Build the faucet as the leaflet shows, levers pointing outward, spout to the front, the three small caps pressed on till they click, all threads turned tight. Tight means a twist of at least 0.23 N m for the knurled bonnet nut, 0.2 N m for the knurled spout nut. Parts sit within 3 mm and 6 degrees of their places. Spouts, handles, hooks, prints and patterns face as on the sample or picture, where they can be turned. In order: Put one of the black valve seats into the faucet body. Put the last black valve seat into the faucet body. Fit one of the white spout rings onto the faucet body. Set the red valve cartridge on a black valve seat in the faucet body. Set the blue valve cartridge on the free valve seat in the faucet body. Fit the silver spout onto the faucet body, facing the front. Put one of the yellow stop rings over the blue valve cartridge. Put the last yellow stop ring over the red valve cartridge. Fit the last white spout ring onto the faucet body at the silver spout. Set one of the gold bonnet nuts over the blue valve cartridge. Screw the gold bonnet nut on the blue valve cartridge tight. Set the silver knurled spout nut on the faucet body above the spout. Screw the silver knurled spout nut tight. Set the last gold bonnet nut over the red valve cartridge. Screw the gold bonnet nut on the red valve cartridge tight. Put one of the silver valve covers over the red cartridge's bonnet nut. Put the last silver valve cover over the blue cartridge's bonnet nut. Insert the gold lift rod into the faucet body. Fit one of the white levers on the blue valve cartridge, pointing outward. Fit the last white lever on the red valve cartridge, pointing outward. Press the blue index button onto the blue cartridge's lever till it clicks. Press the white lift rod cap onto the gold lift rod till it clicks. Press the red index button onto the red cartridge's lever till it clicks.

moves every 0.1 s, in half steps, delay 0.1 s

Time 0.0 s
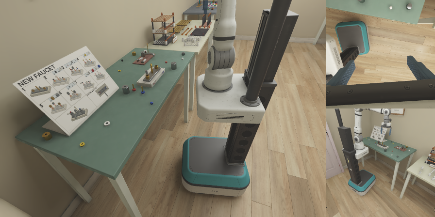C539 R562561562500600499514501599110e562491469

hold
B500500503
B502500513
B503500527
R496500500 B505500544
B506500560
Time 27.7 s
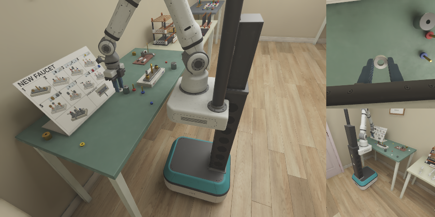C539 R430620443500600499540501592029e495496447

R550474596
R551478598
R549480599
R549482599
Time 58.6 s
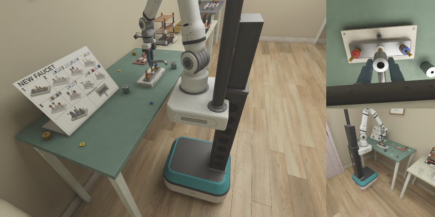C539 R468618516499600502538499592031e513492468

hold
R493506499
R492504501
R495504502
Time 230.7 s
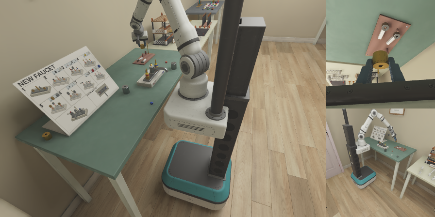C539 R451612576499583555400500499033e494507485

R553488404500510500500
R553492404498508501500
R555496403499508498500
R555500403499508498500
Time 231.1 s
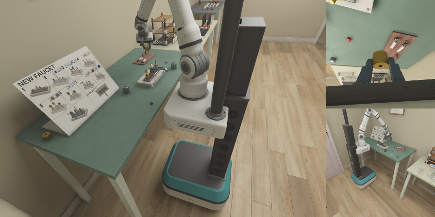C539 R462610556502584555400499505033e502498471

R552508406500506500500
R547518415
R541528426500504500500
R525532454
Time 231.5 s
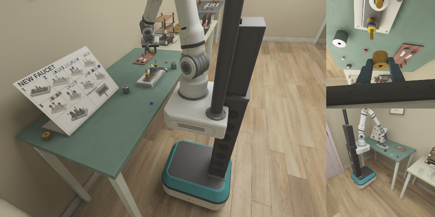C539 R472612537504583555400499508033e510493459

R512532479
R502520495
hold
hold
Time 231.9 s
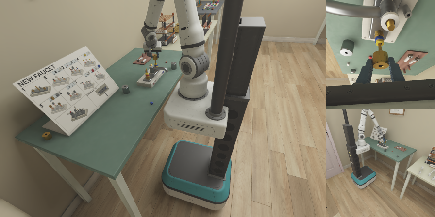C539 R475617533505583555400500509033e510493458

hold
R501500502
hold
R500504500
R500512500
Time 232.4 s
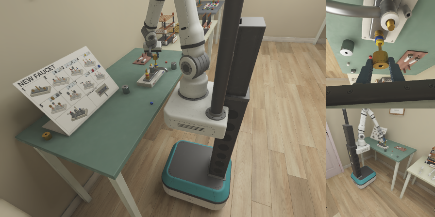C539 R475617533505583555400500509033e510493458

R500524500
R501536502
R501542502
R498546501
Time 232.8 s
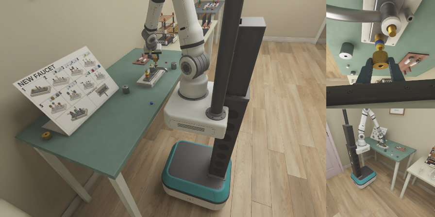C539 R475621533505583555400500510033e506495462

R499540498
R499530498
R500516500
hold
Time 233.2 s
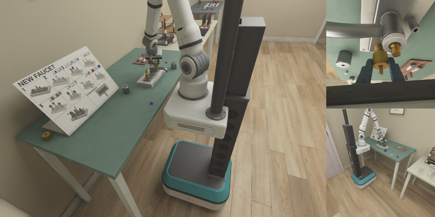C539 R475630533505583555400500510033e501498468

R500500500
hold
hold
R500498500500500500510
R500496500500500500509
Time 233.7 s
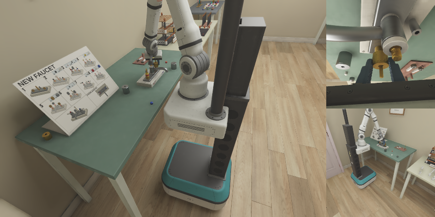C539 R475631533505583555400500509033e500498469

hold
hold
hold
hold
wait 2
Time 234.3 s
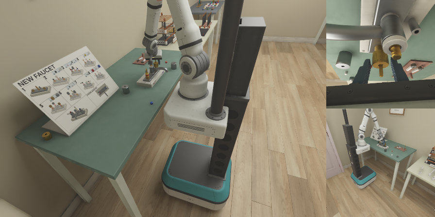C539 R475631533505583555400500510042e500498469

R502502499494500501500
R502502499487500501500
R503504501478500501500
R501504502472500502500
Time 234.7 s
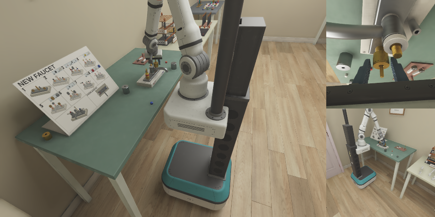C539 R475631533505587550400500510042e501498469

R500506500470500502500
R500504500470500502500
R500504500470498502500
R500504500467498504500
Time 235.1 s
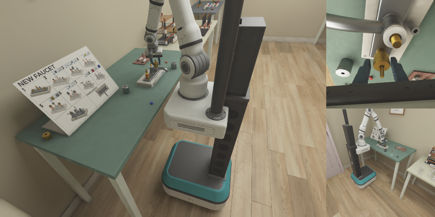C539 R475632533504595531400501510042e503498471

R499504498464500503500
R498504496465500505500
R497504497469500505500
R498504496479498503500
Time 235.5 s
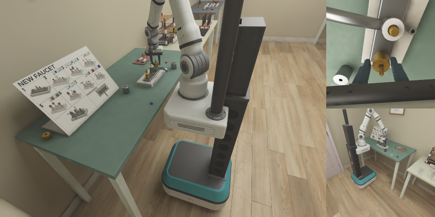C539 R475633533501600508400500510042e504500477

R499504498487498501500
hold
hold
hold
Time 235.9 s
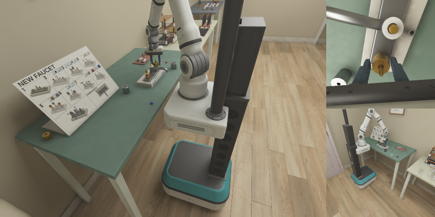C539 R475633533500600500400500509042e504502481

R500500500500512500487
R500500500500530500500
R500500500500564500500
R500500500500596500500
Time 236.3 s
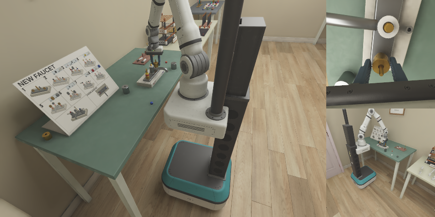C539 R475633533500600500403500523035e504502481

R502500499500614500500
R502502499500618500500
R502502499499618503500
R502502499499618503500
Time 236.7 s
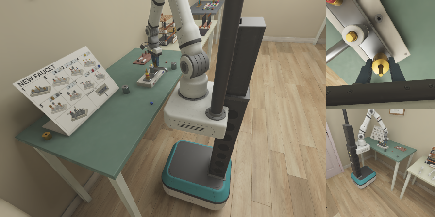C539 R475633533500600500439500580033e504502481

R502502499501620502500
R502502499500620500500
R502502499501618502500
R502502499501618502500
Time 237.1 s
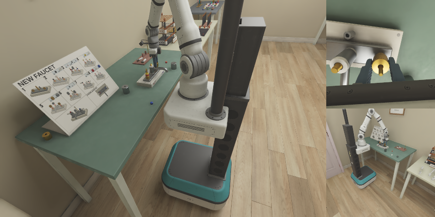C539 R475633533500600500529500596033e503502481

R502502499501618502500
R502502499501618502500
R502502499499618503500
R502502499499618503500
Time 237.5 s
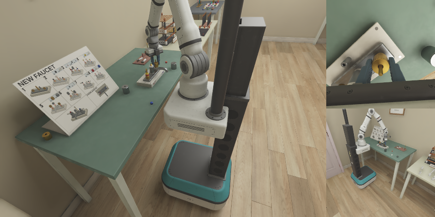C539 R475633533501600500590499543033e503502481

R502502499501618502500
R502502499501618502500
R502502499501618502500
R502502499502618504500
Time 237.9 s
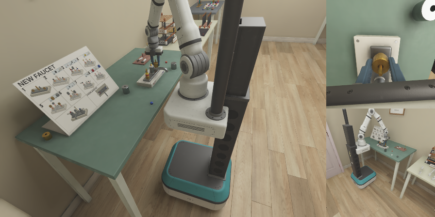C539 R475634533501600500592499461033e503502481

R502502499502620504500
R502502499502620504500
R502502499501618502500
R502502499501618502500
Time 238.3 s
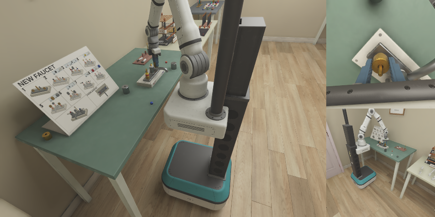C539 R475634533501600499533499405033e503502481

R502502499501618502500
R502502499501618502500
R502502499503608501500
R502502499503592501510
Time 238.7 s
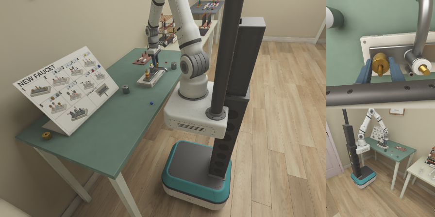C539 R475634533500600499452500412033e503502481

R502500499501554502508
R502500499500508500500
R500498500502452499500
R500498500502408499500
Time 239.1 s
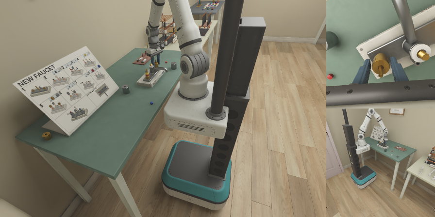C539 R475634533500600499428499430041e504502481

R500498500502386499500
R501500502500382500500
R500500500500382500500
R500500500499382498500
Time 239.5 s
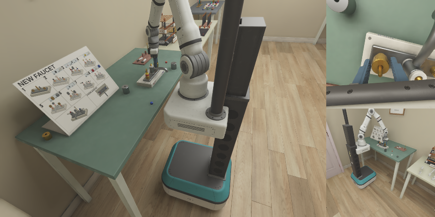C539 R475634533500600500503500400041e504502481

R500500500501382497500
R500500500502382499500
R500500500500380500500
R500500500500380500500
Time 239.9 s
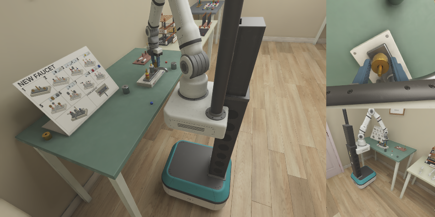C539 R475634533500600500576500435041e504502481

R500500500499382498500
R500500500499382498500
R500500500500382500500
R500500500500382500500
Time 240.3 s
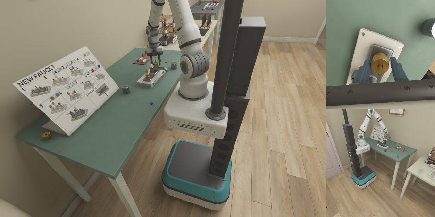C539 R475634533500600500599500514041e504502481

R500498500502382499500
R500498500502382499500
R500500500501382497500
R500500500499382498500
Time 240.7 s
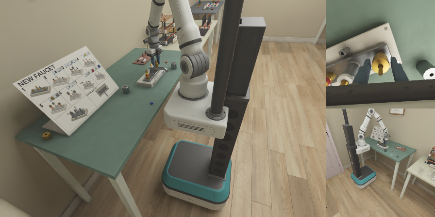C539 R475633533500600500557500582041e504502481

R500500500500382500500
R500500500500382500500
R500500500502382499500
R500500500502380499500
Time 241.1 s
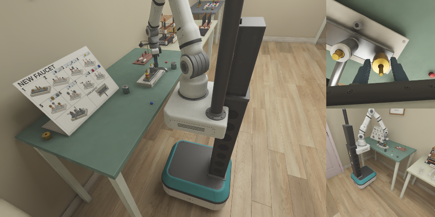C539 R475634533500600500487500599041e504502481

R500500500502380499500
R500500500499382498500
R500500500499382498500
R500500500500384500500
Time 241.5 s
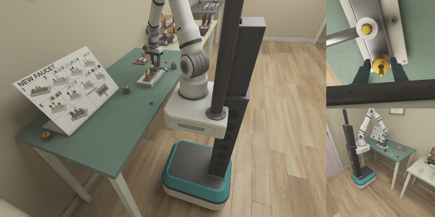C539 R475634533500600500412500547041e504502481

R502498499502390499500
R500498500502402499500
R500500500500438500500
hold
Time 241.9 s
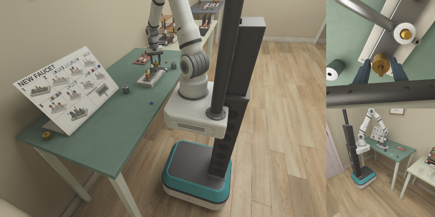C539 R475634533500600500403500476041e504502481

hold
hold
R500500500500512500487
R500500500500528500500
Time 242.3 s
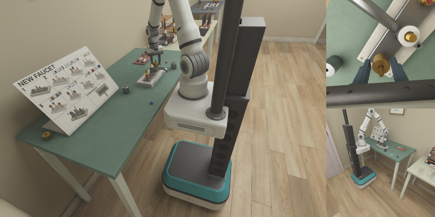C539 R475634533500600500404500472041e504502481

R500500500500564500500
R500498500500596500500
R502500499500616500500
R502500499500618500500
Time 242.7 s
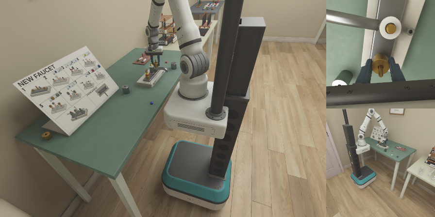C539 R475634533500600500403500523034e504502481

R502500499501618502500
R502500499501618502500
R502500499501620502500
R502500499501620502500
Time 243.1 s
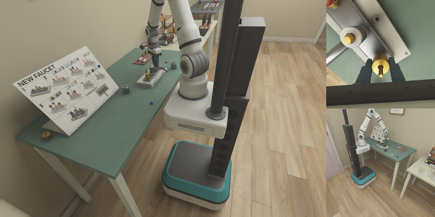C539 R475634533501600500443500582034e503502481

R502500499501618502500
R502500499501618502500
R502500499501618502500
R502500499502618504500
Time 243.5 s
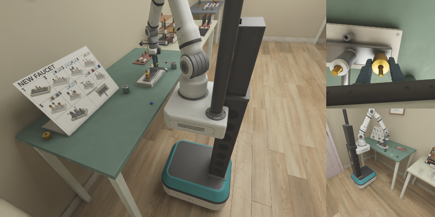C539 R475634533501600500534500594034e503502481

R502500499501618502500
R502500499501618502500
R502500499501618502500
R502500499501618502500
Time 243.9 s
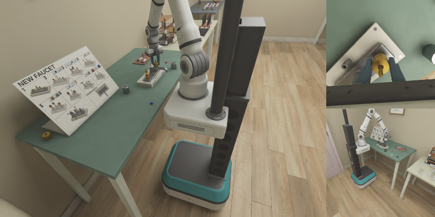C539 R475634533501600500592500538034e503502481

R502500499501618502500
R502500499501620502500
R501500497501620502500
R501500497501618502500
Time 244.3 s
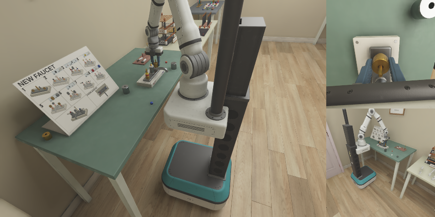C539 R475634533501600500590499457034e503502481

R501500497502618504500
R502500499502618504500
R500500500502618504500
R500500500503618501500
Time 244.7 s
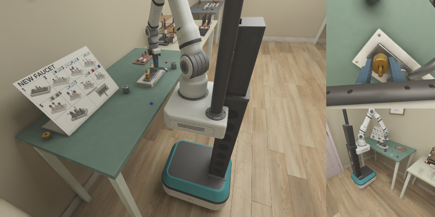C539 R475634533501600499528499404034e503502481

R500500500503618501500
R500500500503616501500
R500500500503604501500
R500500500503584501510
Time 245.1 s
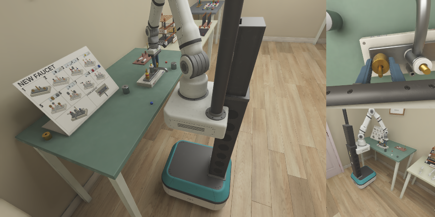C539 R475634533500600499449499414034e503502481

R500500500503546501507
R500498500503504501500
R500498500502450499500
R500500500502408499500
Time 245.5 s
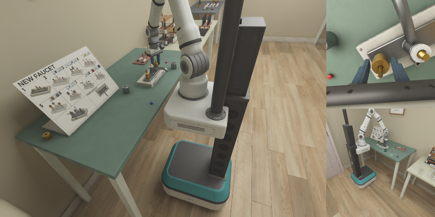C539 R475634533500600500431500428044e503502481

R500500500500386500500
R500500500500382500500
R501500502500382500500
R500500500501382497500
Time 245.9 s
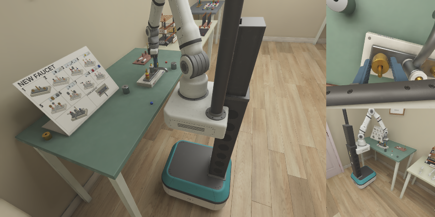C539 R475634533500600500503500400041e504502481

R500500500501382497500
R500498500500382500500
R500500500500382500500
R500500500500382500500
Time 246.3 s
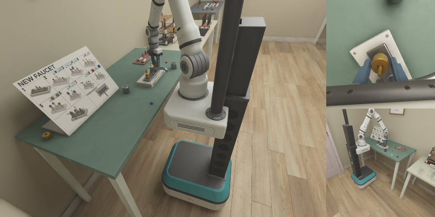C539 R475634533500600500576500435041e503502481

R500500500501380497500
R500500500501380497500
R500500500499382498500
R500500500500382500500
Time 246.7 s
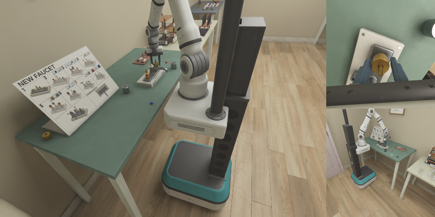C539 R475634533500600500599500514041e503502481

R501498502500382500500
R502498499500382500500
R500500500501382497500
R500500500501382497500
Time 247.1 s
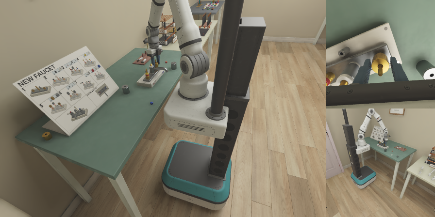C539 R475634533500600500556500583041e504502481

R500500500500382500500
R500500500500382500500
R500500500500382500500
R500500500501380497500
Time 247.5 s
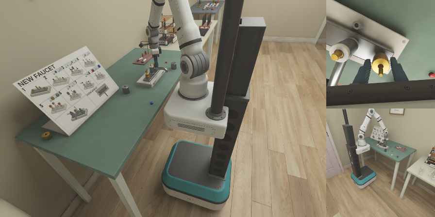C539 R475634533500600500477500597041e504502481

R500500500502382499500
R500500500500382500500
R500498500500382500500
R500498500502382499500
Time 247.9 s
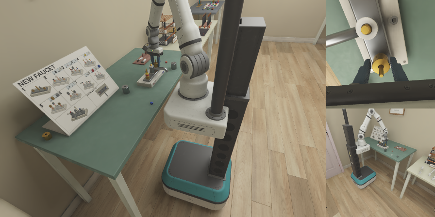C539 R475634533500600500418500557041e503502481

R500500500502390499500
R500500500499404498500
R500500500499440498500
R500500500500474500500
